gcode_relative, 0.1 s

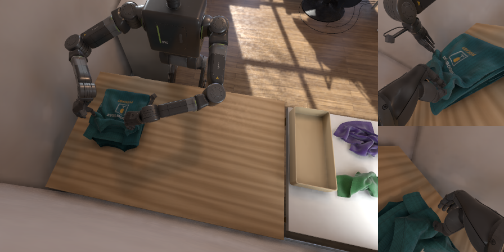R 509 -372 130, -3 8 -100, 34 -94 -8, 36, tips 15 21 124, 21 72 125, 4 72 125, -13 73 121, -28 75 109. L 493 -104 137, 0 -12 -99, -4 99 -12, 0, tips 16 -37 125, 22 -52 126, 5 -52 126, -12 -47 121, -27 -49 109. Base. Camera 840 287 1070, -39 -11 -92, -24 97 -1

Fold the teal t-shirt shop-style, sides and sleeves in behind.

T1 G91 G1 X9.8 Y1.7 Z1.3 A-0.4 B-0.3 C-0.2 S36.0
